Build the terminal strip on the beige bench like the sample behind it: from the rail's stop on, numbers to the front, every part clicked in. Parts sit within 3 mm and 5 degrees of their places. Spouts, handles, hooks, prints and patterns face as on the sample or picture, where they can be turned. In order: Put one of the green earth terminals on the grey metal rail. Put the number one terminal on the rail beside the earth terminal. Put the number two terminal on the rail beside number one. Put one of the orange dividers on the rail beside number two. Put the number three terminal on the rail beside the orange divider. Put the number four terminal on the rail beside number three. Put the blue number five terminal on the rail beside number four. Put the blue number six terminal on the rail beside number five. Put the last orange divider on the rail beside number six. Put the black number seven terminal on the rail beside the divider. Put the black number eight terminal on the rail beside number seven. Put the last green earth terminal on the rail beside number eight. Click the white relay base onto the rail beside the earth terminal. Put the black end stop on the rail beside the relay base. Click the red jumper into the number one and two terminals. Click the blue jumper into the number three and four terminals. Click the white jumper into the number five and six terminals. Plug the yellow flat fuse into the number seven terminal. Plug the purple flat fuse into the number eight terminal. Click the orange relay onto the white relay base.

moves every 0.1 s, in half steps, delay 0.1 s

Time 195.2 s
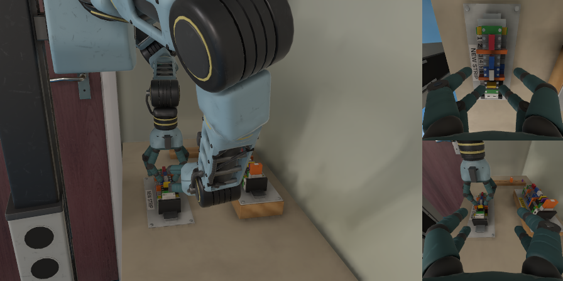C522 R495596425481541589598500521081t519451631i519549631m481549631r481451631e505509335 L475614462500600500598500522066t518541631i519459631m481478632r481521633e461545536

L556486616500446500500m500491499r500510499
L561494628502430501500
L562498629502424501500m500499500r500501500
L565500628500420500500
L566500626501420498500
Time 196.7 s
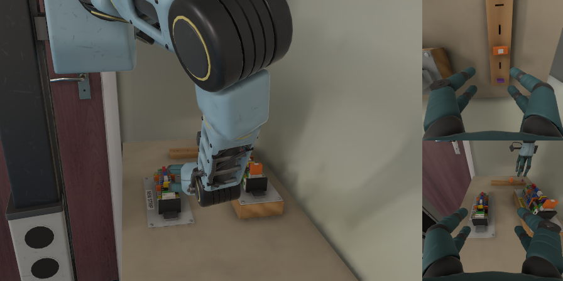C522 R495596425481541589598500521081t519451631i519549631m481549631r481451631e505509335 L518613538500600500484500599055t518536631i519464631m481464631r481536631e449531557

L502532508
hold
hold
hold
hold
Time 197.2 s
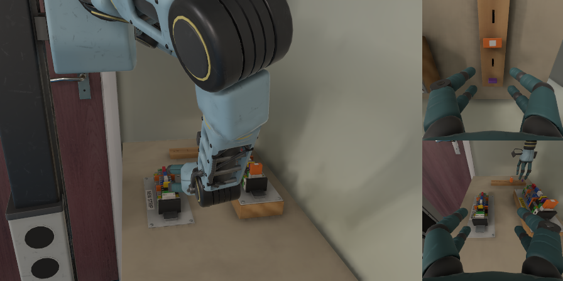C522 R495596425481541589598500521081t519451631i519549631m481549631r481451631e505509335 L520619542500600500480500598055t518536631i519464631m481464631r481536631e451533555

L500514500t500495500i500505500m500505500r500495500
L500528500
L498538499t500495500i500505500m500505500r500495500
L498536499t500495500i500505500m500505500r500495500
L497524501t500497499i500504499m500504499r500496499
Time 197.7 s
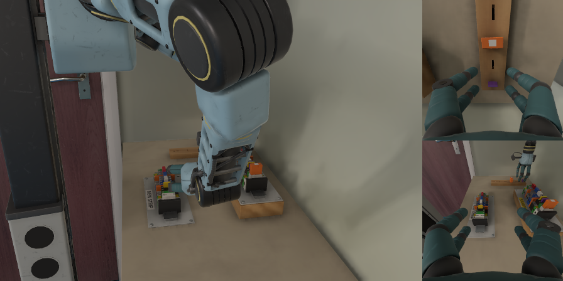C522 R495596425481541589598500521081t519451631i519549631m481549631r481451631e505509335 L520624542500600500480500598046t518531631i519468631m481468631r481532631e452535553

Lt500491498i500514497m500514497r500486497
Lt500497500i500505499m500504499r500495499
Lt500493499i500511498m500510498r500489498
Lt500504501i500495501m500496501r500505501
Lt500512501i500491502m500505502r500495502
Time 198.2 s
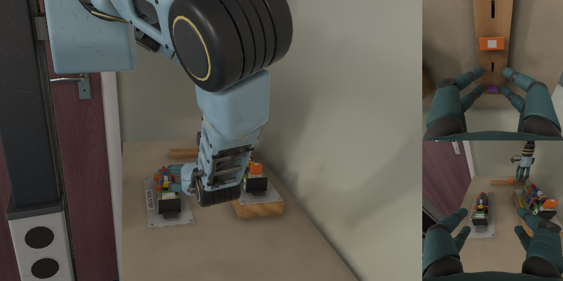C522 R495596425481541589598500521081t519451631i519549631m481549631r481451631e505509335 L520626542500600500480500598028t518523630i519479630m481478630r481521630e452536552

Lt500518501i500487502m500505501r500495501
Li500487501m500505501r500494501
Lt500508500i500488500m500507500r500492500
Li500491500m500506500
hold
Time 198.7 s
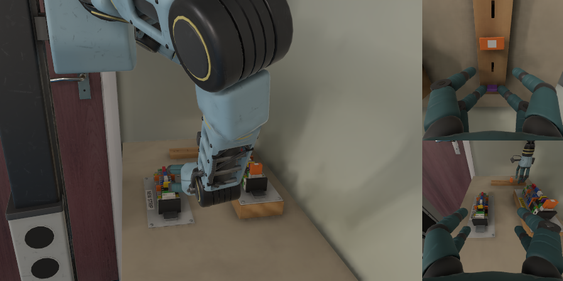C522 R495596425481541589598500521081t519451631i519549631m481549631r481451631e505509335 L520626542500600500480500598061t518541631i519463631m481483631r481516631e452536552

Lm500508500r500494499
Lm500508499r500491498
Lm500509499r500489497
Lm500512497r500488496
Lm500513495r500487495
Lm500513496
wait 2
L498484499
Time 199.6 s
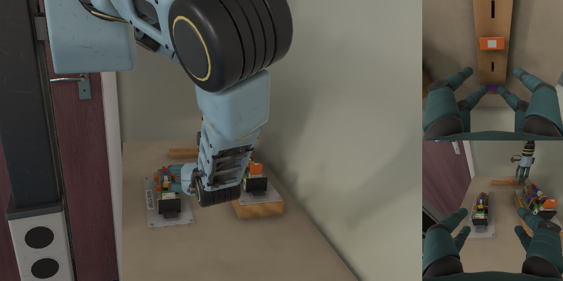C522 R495596425481541589598500521081t519451631i519549631m481549631r481451631e505509335 L520626542500600500480500598066t518541631i519459631m481484633r481515632e452536552

L496464498
L493438492500504500500
L485420481500508500500
L469416452500522500500
L453422423499536502500
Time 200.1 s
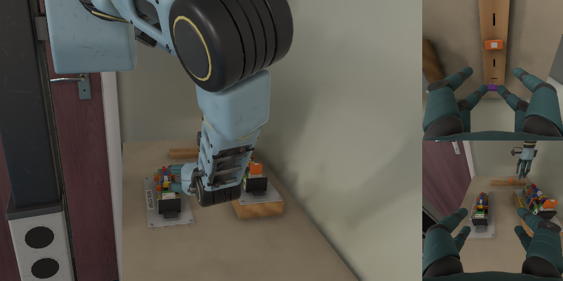C522 R495596425481541589598500521081t519451631i519549631m481549631r481451631e505509335 L519615540501600500483500599066t518541631i519459631m481484633r481515632e450533556

L440446397501554503500e483480518
L433470384501564503500
L430488381499572502500
L429496378498574504500
L430500376498576504500
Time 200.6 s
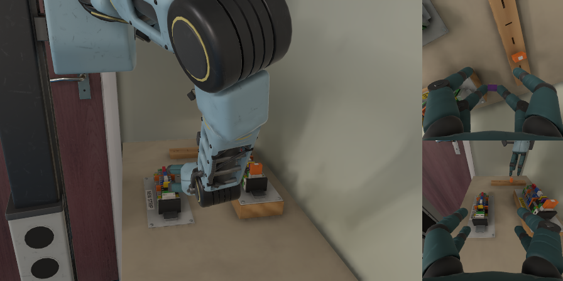C522 R495596425481541589598500521081t519451631i519549631m481549631r481451631e505509335 L506606518500600501525499597066t518541631i519459631m481484633r481515632e446529559

L431500374499574502500
L433500375499574502500
L435500376499574502500
L435500376499574502500e550526454
L437500377499572502500
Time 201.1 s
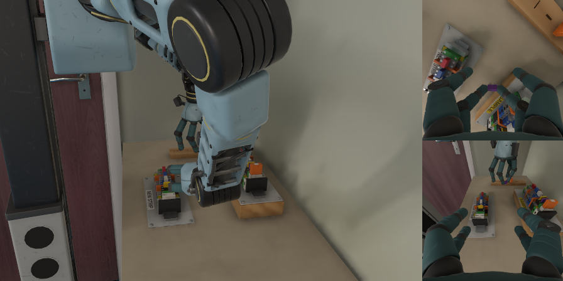C522 R495596425481541589598500521081t519451631i519549631m481549631r481451631e505509335 L492606491500600501573499568066t518541631i519459631m481484633r481515632e451534554

L436500375499570502500
L438504376499564502500
L443508387498550499500
L451516405498534499500
L468526437498518499500
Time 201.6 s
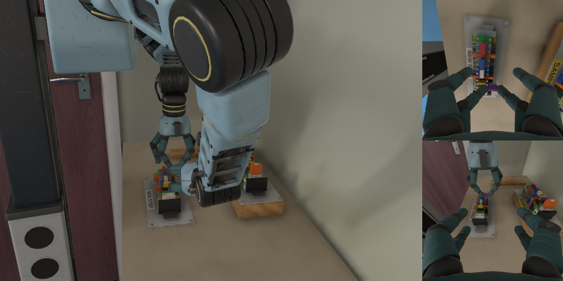C522 R495596425481541589598500521081t519451631i519549631m481549631r481451631e505509335 L479608464500600502596500527066t518541631i519459631m481484633r481515632e463542539

L480534466
L491530488
L495520497
L497510501
L497506501
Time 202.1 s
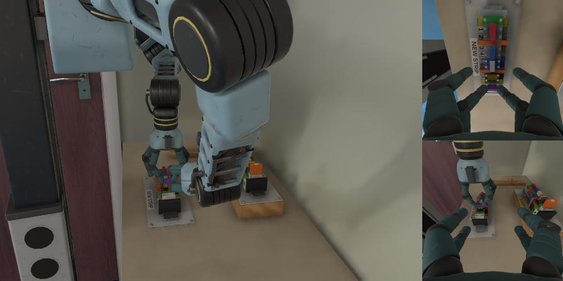C522 R495596425481541589598500521081t519451631i519549631m481549631r481451631e505509335 L475613458500600501598500522066t518541631i519459631m481484633r481515632e464546532

hold
hold
hold
L498502504499502502500
L498506504501502503500
L498510504
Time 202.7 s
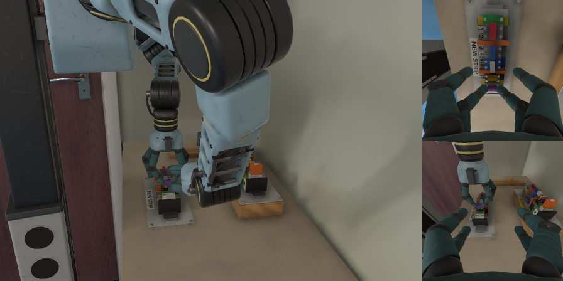C522 R495596425481541589598500521081t519451631i519549631m481549631r481451631e505509335 L475614458500600501598500522066t518541631i519459631m481484633r481515632e464546532

L497512501
L497512501
L497512501
hold
hold
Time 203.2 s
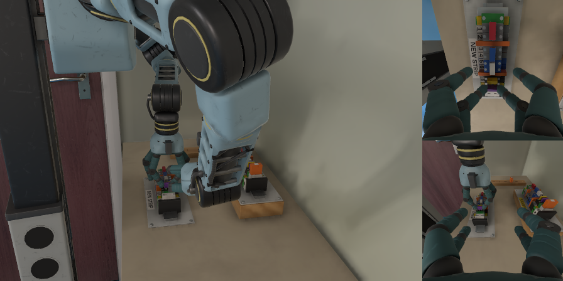C522 R495596425481541589598500521081t519451631i519549631m481549631r481451631e505509335 L475616458499600501598501521066t518541631i519459631m481484633r481514632e464547531

hold
L496498503
L496492503
L496486503
L497480501
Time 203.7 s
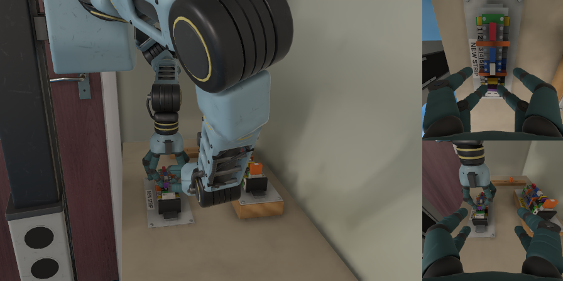C522 R495596425481541589598500521081t519451631i519549631m481549631r481451631e505509335 L475616458499600501598501521066t518541631i519459631m481484633r481514632e464547531

hold
hold
hold
L499498502
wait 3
L499506502495500502500
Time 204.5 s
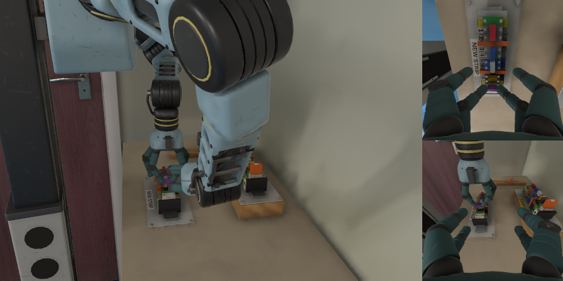C522 R495596425481541589598500521081t519451631i519549631m481549631r481451631e505509335 L475614458498600502598501521066t518541631i519459631m481484633r481514632e464546532

L499512502489500503500
L498514504489498503500
L498514504
L497512501
L498512499
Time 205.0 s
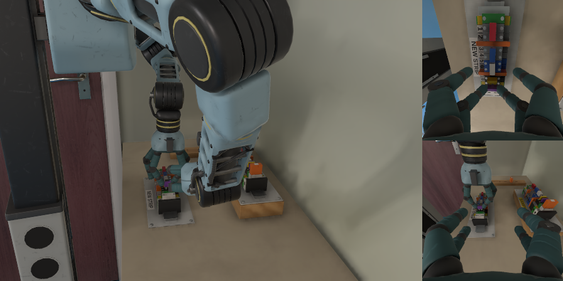C522 R495596425481541589598500521081t519451631i519549631m481549631r481451631e505509335 L476616458497600496598504522066t518541631i519459631m481484633r481514632e462546534

hold
hold
hold
R495498518 L496502503
R492500536 L496498503
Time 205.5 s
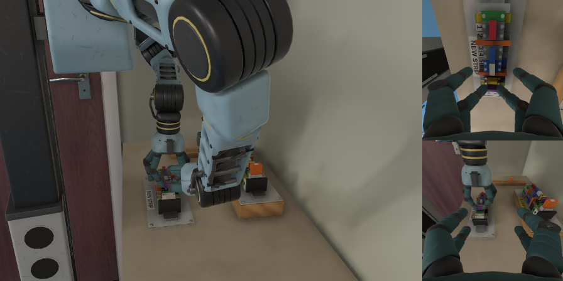C522 R495596425481541589598500521081t519451631i519549631m481549631r481451631e505509335 L476617458497600496598504522066t518541631i519459631m481484633r481514632e462547534

R486502560
R483508575
R482528572
R485550562
R488558539500500500500
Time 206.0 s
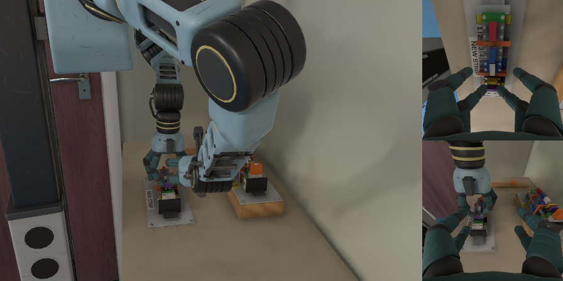C522 R492599438480541589598500521081t519451631i519549631m481549631r481451631e510516341 L476616458497600496598504522066t518541631i519459631m481484633r481514632e462546534

R493552521
R496534507
hold
hold
hold
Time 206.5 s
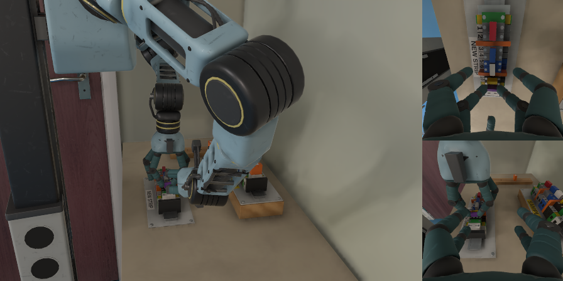C522 R491608442480540589598500521081t519451631i519549631m481549631r481451631e513525347 L475616458497600496598504522066t518541631i519459631m481484633r481514632e462547534

hold
R491502525
R485504549
R483506566
R484506564
R486504551
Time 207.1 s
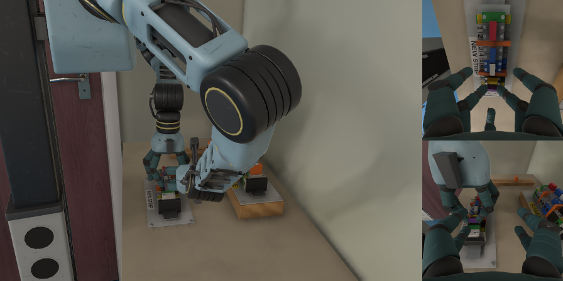C522 R490608448480540589598500521081t519451631i519549631m481549631r481451631e513529350 L475616458497600496598504522066t518541631i519459631m481484633r481514632e462547534

R489504537
R493506521
R494508511
R498510504 L499504502
R499510502 L499508502
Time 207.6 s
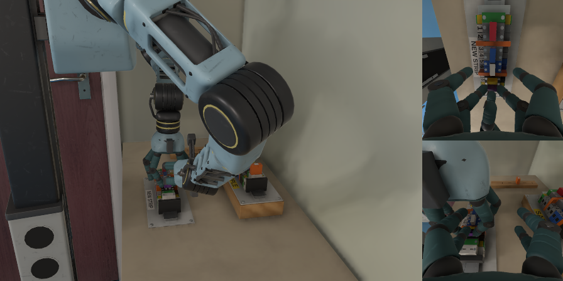C522 R488610456480541589598500521081t519451631i519549631m481549631r481451631e512534354 L475616458497600496598504522066t518541631i519459631m481484633r481514632e462547534

R497508501
L497506501
hold
R500502500499498497500
hold
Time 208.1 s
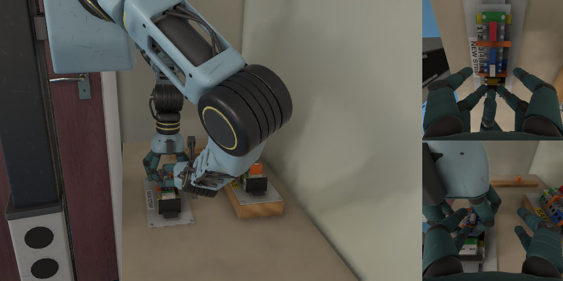C522 R488611457480540589598501521081t519451631i519549631m481549631r481451631e512535355 L475617458497600496598504522066t518541631i519459631m481484633r481514632e462547534

hold
R498506499 L499506502r500498500
R498512499 L499508502m500508498r500499500
R499518497r500501500
R499518497r500500499 L500506500m500507498r500496499
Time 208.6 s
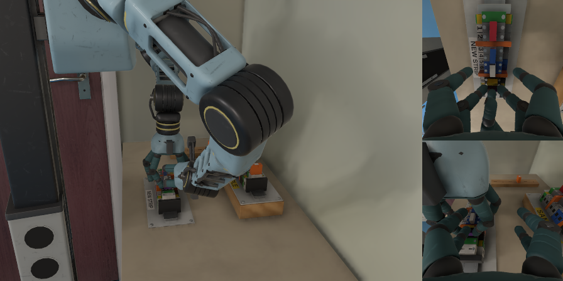C522 R488612457480541589598500522081t519451631i519549631m481549631r481451631e513535356 L475618458497600496598504522066t518541631i519459631m481484633r481516632e462547534

hold
hold
hold
hold
R497498496r500500501
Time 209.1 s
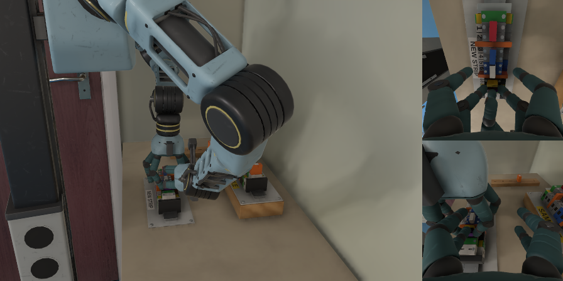C522 R488613457479540589598502522081t519451631i519549631m481549631r481451630e513535357 L475618458497600496598504522066t518541631i519459631m481484633r481516632e462547533

R498486495
R500478487
R504472475r500499501
R509472450501500498500
R515472426
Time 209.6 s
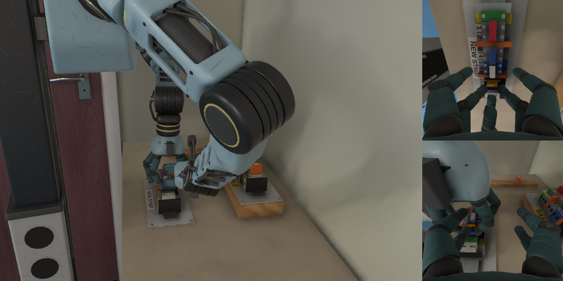C522 R488610455480541589598500522081t519451631i519549631m481549631r481451631e513533354 L475618458497600496598504522066t518541631i519459631m481484633r481516632e462547533

R521464402
R523456390
R524452388
R521454398
R515464422
